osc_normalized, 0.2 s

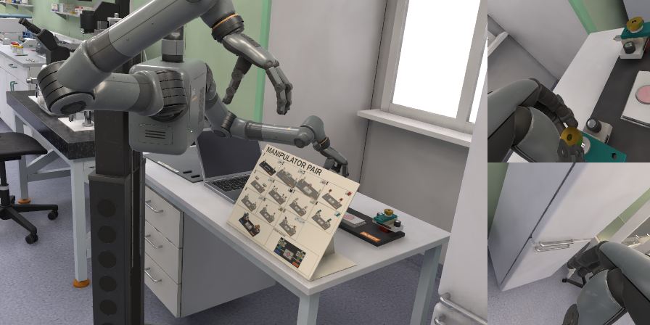R 339 -448 531, 0 0 -100, 98 -19 0, 96, tips 17 -13 122, 29 106 123, 6 107 125, -18 107 121. L 587 326 113, -1 0 -100, -98 -20 1, 21, tips 17 -27 123, 25 -64 125, 6 -65 124, -14 -43 56. Base. Camera 419 -1409 715, -9 95 -31, 99 12 7

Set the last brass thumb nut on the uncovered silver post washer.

[0.000, 0.000, 0.000, 0.000, 0.000, 0.000, -1.00, 0.000, 0.000, 0.000, 0.000, 0.000, 0.000, 0.000, 0.000, 0.000, 0.000, 0.000, 0.000, -0.005, -0.001, -0.022, 0.000, 0.000, 0.000, 0.88, 0.000, 0.000, 0.000, 0.000, 0.000, 0.000, 0.000, 0.000, 0.000, 0.000, 0.000, 0.000, 0.000, 0.000, 0.000]
